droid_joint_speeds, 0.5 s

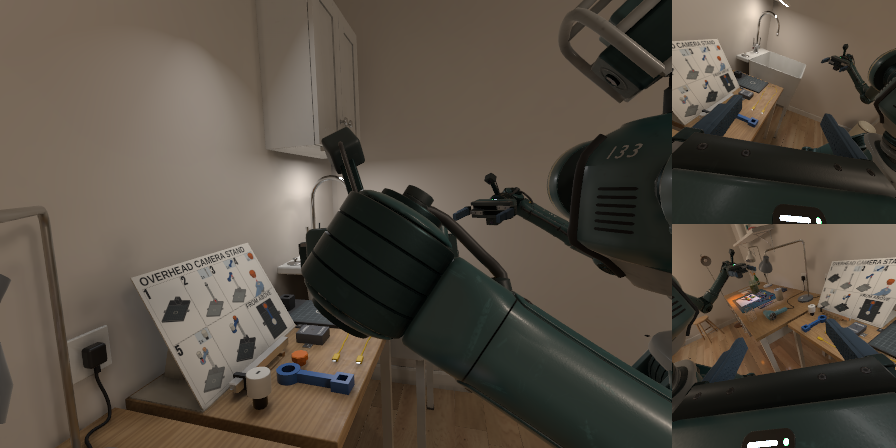R joints -35 36 64 125 -47 83 -55, 272 -347 1068, 53 83 -16, 84 -54 0, 110. L joints 22 51 6 99 -52 83 -53, 436 267 1096, 17 -97 -16, -98 -18 4, 110. Torso joints 374. Base. Camera 368 644 1169, 29 -95 -11, -96 -29 -5

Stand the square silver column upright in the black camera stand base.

[0.00, 0.00, 0.00, 0.00, 0.00, 0.00, 0.00, 0.00, 0.00, 0.00, 0.00, 0.00, 0.00, 0.00, 0.00, 0.00, 0.000, 0.047, -0.056, -0.021]
